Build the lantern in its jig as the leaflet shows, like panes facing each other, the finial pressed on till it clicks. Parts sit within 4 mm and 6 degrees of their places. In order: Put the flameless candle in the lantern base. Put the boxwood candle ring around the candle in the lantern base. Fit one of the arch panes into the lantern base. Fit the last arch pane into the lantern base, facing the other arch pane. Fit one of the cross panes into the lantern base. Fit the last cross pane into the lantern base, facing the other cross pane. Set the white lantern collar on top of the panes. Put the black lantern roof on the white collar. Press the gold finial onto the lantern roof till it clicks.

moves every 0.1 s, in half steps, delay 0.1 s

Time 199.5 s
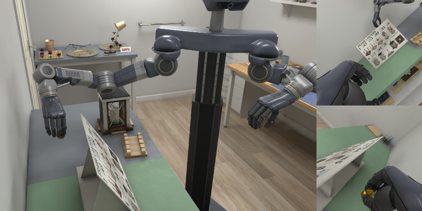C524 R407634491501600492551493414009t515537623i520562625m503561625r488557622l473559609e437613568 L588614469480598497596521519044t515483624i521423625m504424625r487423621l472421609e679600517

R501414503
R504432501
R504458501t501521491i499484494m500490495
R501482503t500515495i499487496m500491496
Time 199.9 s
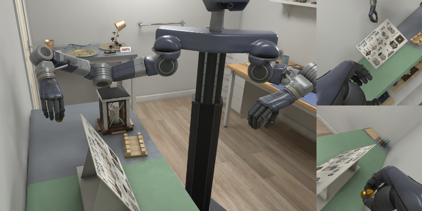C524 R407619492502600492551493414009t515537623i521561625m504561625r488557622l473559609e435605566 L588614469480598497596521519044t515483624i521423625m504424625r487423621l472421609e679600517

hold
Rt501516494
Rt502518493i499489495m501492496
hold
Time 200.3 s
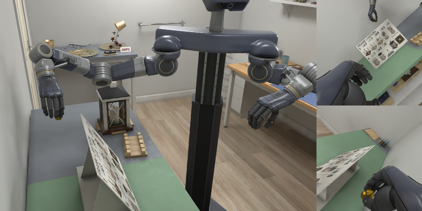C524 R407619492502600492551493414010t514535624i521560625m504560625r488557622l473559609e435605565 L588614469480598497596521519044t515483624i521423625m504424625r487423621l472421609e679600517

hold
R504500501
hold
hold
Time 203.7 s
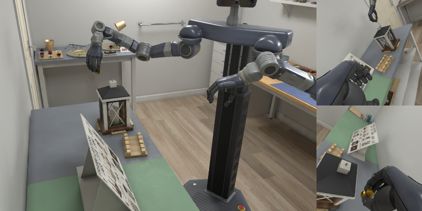C524 R420618625497600492499492400010t516536623i521561625m503560624r488557622l473559609e481607678 L560614518481598508592520468044t515483624i521423625m504424625r487423621l472421609e663599510

R568484456498514502500 L420510550500504500500e434478461
R575488449499516504500t501517494 L411512553498506502500e418474461
R574494451498514502500t501519493i499487495m501491495 L409512556498506502500e408478465
R563502459498512502500t501522491i499485494m501490495e517524508 L407512556500504502500e403478470
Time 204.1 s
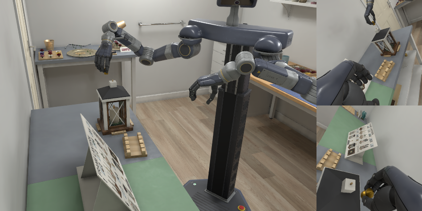C524 R435616614493599492488491401010t516536623i521561625m503560624r488557622l473559609e485615681 L541617529482598508591520464044t515483624i521423625m504424625r487423621l472421609e646595502

R541518474t502525489i499483493m501489494 L407510556500504502500e398476478
R523524489498504500500t501521492i499486495m501490495 L407510558498506502500e395480485
R510516497t501516495i499488496m501491496 L407512558498506502500e392486493
L407512556500504502500e389488504
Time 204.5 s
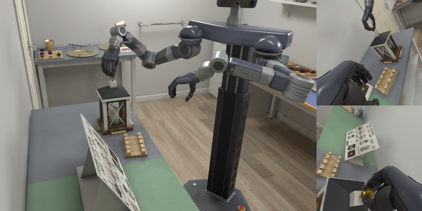C524 R441620611492599492484490402010t515536623i521561625m504560624r488557622l473559609e488620682 L520619542482598509589520460044t515483624i521423625m504424625r487423621l472421609e623590498

L407510556500504502500e393492511
L409512556500506502500e390500522
R504498501 L409512556498506502500e393502530
L407510554498504502500e400500537
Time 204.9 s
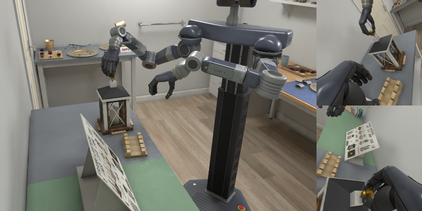C524 R441620611492599492484490402010t515535624i521561625m504560624r488557622l473559609e489619682 L499622554482598509587520456044t515483624i521423625m504424625r487423621l472421609e599589503

L407510554500504502500e401504544
L412510551500504502500e410506549
L429510542498504502500e428504545
L452506531
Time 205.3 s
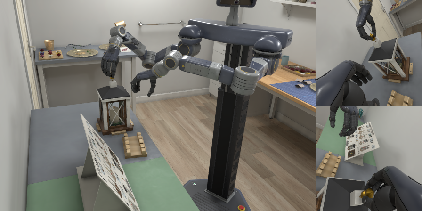C524 R440620611492599492484490402010t515535624i521561625m504560624r488557622l473559609e489619682 L480625565482598510586520453044t515483624i521423625m504424625r487423621l472421609e580589513

L478502513
L496500503500500502500
hold
hold
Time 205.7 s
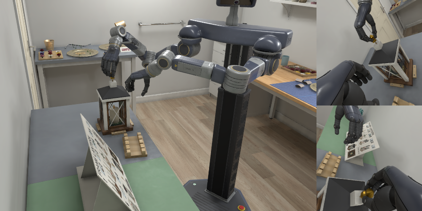C524 R441620611492599492484490402010t515535624i521561625m504560624r488557622l473559609e489619682 L476625567482598510585521452044t515483624i521423625m504424625r487423621l472421609e577589515

L504498499500500500500
hold
R502502502502500500500
R502506500504500497500
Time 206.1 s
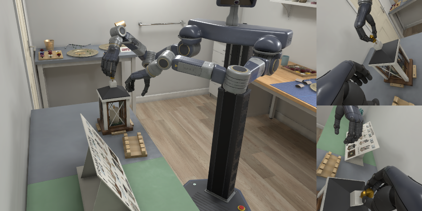C524 R441620611493599492484491402010t515535624i521561625m504560624r488557622l473559609e489619682 L476625567482598510585521452044t515483624i521423625m504424625r487423621l472421609e577589515

R504508499504500497500
R504510499
R502512500
R502510502
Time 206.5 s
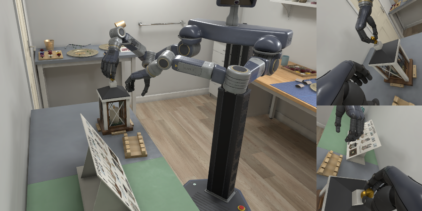C524 R441623610494600494484493402010t515535624i521561625m504560624r488557622l473559609e489620681 L476625567482598510585521452044t515483624i521423625m504424625r487423621l472421609e577589515

R504506501
hold
hold
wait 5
R504506499
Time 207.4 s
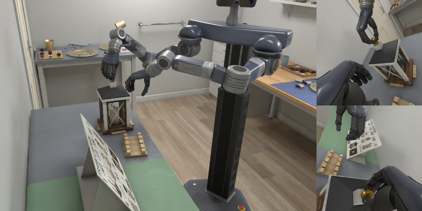C524 R441624611494600494484493402010t515535624i521561625m504560624r488557622l473559609e489621681 L476625567482598510585521452044t515483624i521423625m504424625r487423621l472421609e577589515

R504512499
R504516499t501518493i499487495m501490495
R504522499t501521492i499485494m501489494
R502526500t502524490i499484494m501488494
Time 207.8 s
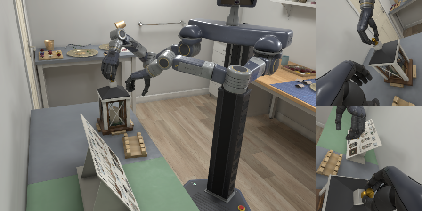C524 R441624611493599493484492402009t515536623i521561624m504560624r488557622l473559609e490622681 L477625567482598510585521452044t515483624i521423625m504424625r487423621l472421609e577589515

R502530500t504529486i499485494m501492497
R502530500
hold
R502520498
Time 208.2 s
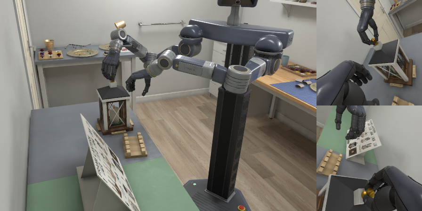C524 R441624611492599492484491402009t515538623i520562624m503561624r488557622l473559609e490622681 L477625567481598510585521452044t515483624i521423625m504424625r487423621l472421609e577590515

R502512498
R502512498
hold
hold
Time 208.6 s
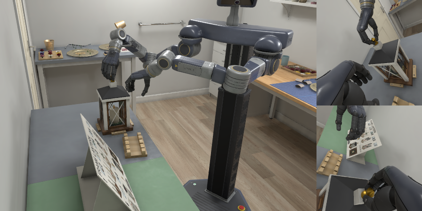C524 R441624611493600493484492402009t515538623i520562624m503561624r488557622l473559609e490622681 L477625567482598510585521452044t515483624i521423625m504424625r487423621l472421609e577590515

hold
R502506498
R502500498
R502496498
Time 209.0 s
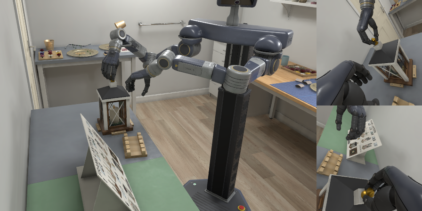C524 R441624611494600493484493402009t515538623i520562625m504561624r488557622l473559609e489622681 L476625567482598510585521452044t515483624i521423625m504424625r487423621l472421609e577589515

R504492499
hold
Rt502520492i500487496m501493498
Rt502518493i500488497
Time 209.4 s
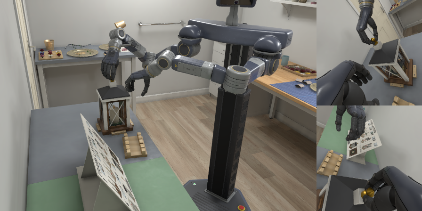C524 R441623610494600494484493401009t515538623i520562625m504562625r488557622l473559609e489621681 L476625567482598510585521452044t515483624i521423625m504424625r487423621l472421609e577589515

R504496501
hold
hold
R502502500
R502506500
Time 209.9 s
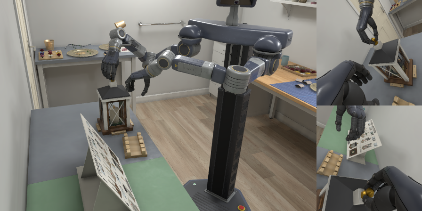C524 R441623611494600494484493402009t515537623i521562625m504561625r488557622l473559609e489621681 L476625567482598510585521452044t515483624i521423625m504424625r487423621l472421609e577589515

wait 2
Rm500494498
Rt502523490i499487495m500493497
Rt502519493i499490497m500495498
Rt501506498i500496499m501498499
Rt500499500i500501500m501501500r500501500l500501500
Rt500498500i500502500m500502500r500503500l500503500
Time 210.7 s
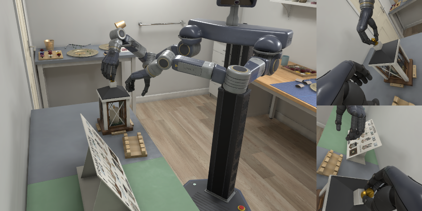C524 R441624610494600493484492402011t515536623i521562625m504561625r488558622l473559609e489622681 L476625567482598510585521452044t515483624i521423625m504424625r487423621l472421609e577589515

Rt500497500i500503500m500504500r500504500l500504500
Rt500496500i500504500m500504500r500505500l500505500
Rt500486501i500512500m500512500r500513500l500510500
Rt500486501i500513500m500509501r500513500l500510500
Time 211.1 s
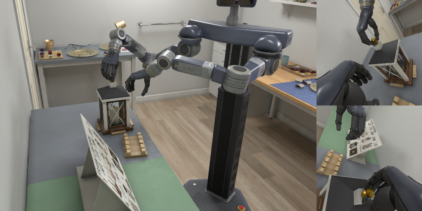C524 R441624610494600494484493402023t515530624i521568625m504567625r488564622l473566609e489622681 L476625567482598510585521452044t515483624i521423625m504424625r487423621l472421609e577589515

Rt500490501i500506500m500506500l500510500
R504498501
Ri500497500
hold
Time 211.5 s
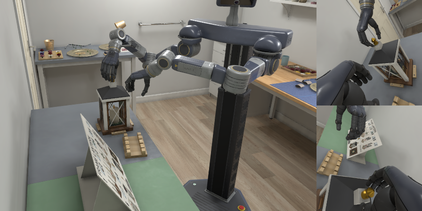C524 R441624611494600494484493402039t515520625i521574625m504573625r488574622l473576609e489622681 L476625567482598510585521452044t515483624i521423625m504424625r487423621l472421609e577589515

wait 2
R502494500
R504468499e488476504
R503444504e480460503
R495448521498498500500e486466504
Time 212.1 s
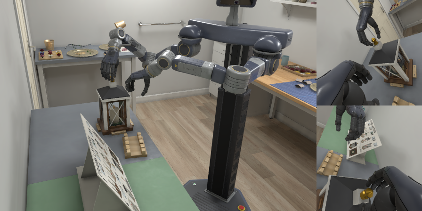C524 R441620611494600494484493401038t515520625i521573625m504573625r488574622l473576609e487617682 L476625567482598510585521452044t515483624i521423625m504424625r487423621l472421609e577589515

R488466540496496499500e497478510
R477486566496494499500
R470502585494492499500
R465514594492490499500
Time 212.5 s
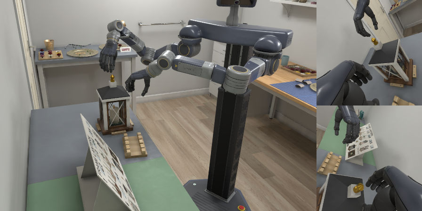C524 R436614621495599491488490401038t515520625i521573625m504573625r488574622l473576609e489615685 L476625567482598510585521452044t515483624i521423625m504424625r487423621l472421609e577589515

R465520596494490499500
R465522594494492499500e506486513
R465522594494492499500e500476512
R467524594494490499500e491470505
